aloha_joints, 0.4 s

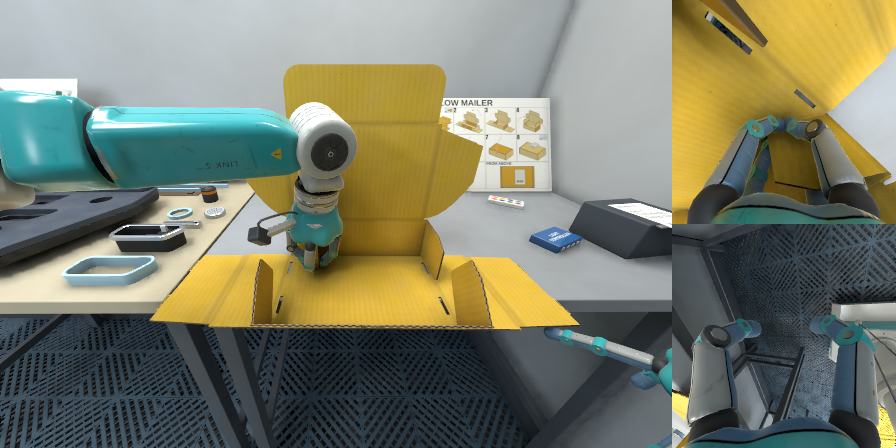R joints 17 76 -61 130 -153 59 126, 304 -351 767, 34 1 -94, -57 80 -20, 124, tips 0 -41 122, 45 0 123, 0 97 107, -98 0 106. L joints 64 15 -66 76 -129 91 156, 491 43 836, 20 11 -97, 5 99 13, 1, tips 0 7 123, 6 0 122, 0 -8 123, -7 0 120. Torso joints 468. Base. Head 0 29. Camera 165 1 1088, 88 0 -48, 0 -100 0
[1.125, 0.262, -1.158, 1.334, -2.260, 1.590, 2.719, 0.01, 0.000, 0.007, 0.123, 0.006, 0.000, 0.122, 0.000, -0.008, 0.123, -0.007, 0.000, 0.120, 0.304, 1.320, -1.069, 2.269, -2.662, 1.034, 2.192, 0.99, 0.000, -0.041, 0.122, 0.045, 0.000, 0.123, 0.000, 0.097, 0.107, -0.098, 0.000, 0.106, 0.468, 0.000, 0.000, 0.000, 0.001, 0.500]

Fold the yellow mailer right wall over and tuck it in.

[1.111, 0.248, -1.162, 1.293, -2.247, 1.560, 2.692, 0.00, 0.000, -0.020, 0.104, -0.025, 0.000, 0.094, 0.000, 0.026, 0.093, 0.022, 0.000, 0.096, 0.374, 1.336, -1.048, 2.270, -2.559, 1.059, 2.156, 0.98, 0.000, -0.040, 0.122, 0.045, 0.000, 0.123, 0.000, 0.098, 0.107, -0.098, 0.000, 0.106, 0.467, 0.000, 0.000, 0.000, -0.001, 0.500]
